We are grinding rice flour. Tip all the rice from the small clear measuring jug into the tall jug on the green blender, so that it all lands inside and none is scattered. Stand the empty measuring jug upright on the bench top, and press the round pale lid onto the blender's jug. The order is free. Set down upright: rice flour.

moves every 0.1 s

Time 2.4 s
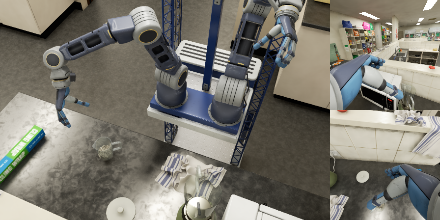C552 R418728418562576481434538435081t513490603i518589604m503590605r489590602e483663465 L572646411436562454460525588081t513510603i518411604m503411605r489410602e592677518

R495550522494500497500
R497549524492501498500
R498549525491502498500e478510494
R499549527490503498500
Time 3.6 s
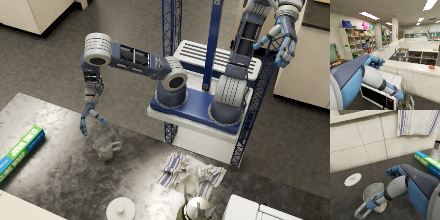C552 R419790447552551431419504442081t513490603i518589604m503590605r489590602e437692469 L572646411436562454460525588081t513510603i518411604m503411605r489410602e592677518

R504523509492506501500
R502512505495503500500
R501505502498501500500
R501501501
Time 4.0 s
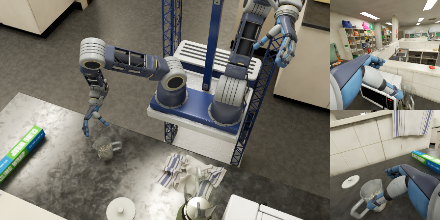C552 R420795449548547426416500445081t513490603i518589604m503590605r489590602e430701473 L572646411436562454460525588081t513510603i518411604m503411605r489410602e591677518

hold
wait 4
R501498501
hold
hold
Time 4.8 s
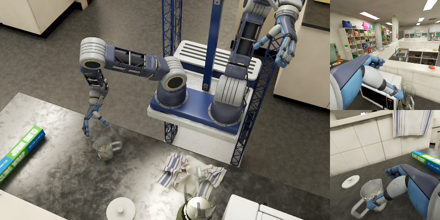C552 R420795449549547426416500445081t513490603i518589604m503590605r489590602e430700473 L572646411436562454460525588081t513510603i518411604m503411605r489410602e591677518

R501501500
R501508496500501500500
R502517491500502500500
R505527488500503500500
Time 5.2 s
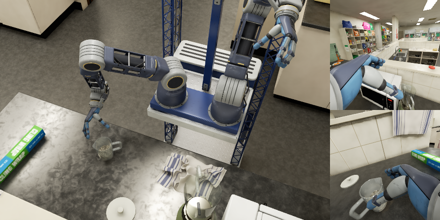C552 R420799447548547426416500446081t513490603i518589604m503590605r489590602e429704472 L572646411436562454460525588081t513510603i518411604m503411605r489410602e591677518

R507533486
R509532484500501500500
R510527483
R510518485
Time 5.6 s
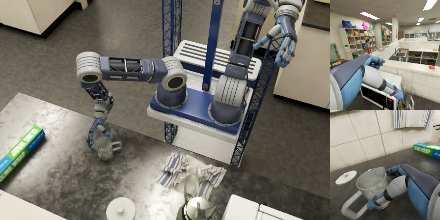C552 R424812440546547425415500448081t513490603i518589604m503590605r489590602e424716468 L572646411436562454460525588081t513510603i518411604m503411605r489410602e591677518

R509510488
R506504493
hold
hold
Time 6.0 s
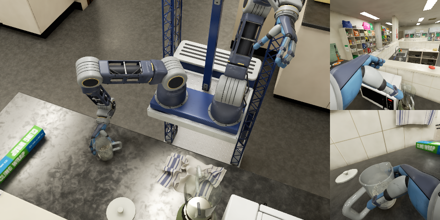C552 R426815436546547425415500448081t513490603i518589604m503590605r489590602e424718465 L572646411436562454460525588081t513510603i518411604m503411605r489410602e591677518

hold
Rt500505501i500495501m500495500r500495500
hold
Ri500494501m500495500r500495500
Rt500506500i500494500m500495500r500495500
Rt500506500i500499500m500495500r500495500
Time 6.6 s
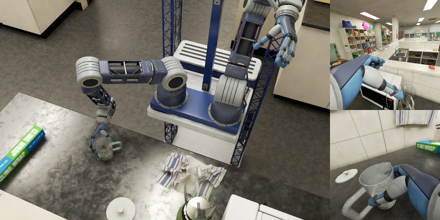C552 R426815436546547425415500448073t513496604i518581605m503583605r490583602e424718465 L572646411436562454460525588081t513510603i518411604m503411605r489410602e591677518

Ri500501500m500495500r500495500
Rt500499500m500495500r500495500
Rt500503500i500498500m500499500r500496500
Rt501520500i500488501m500496500
Rt502540496i500479501m500491500r500496500
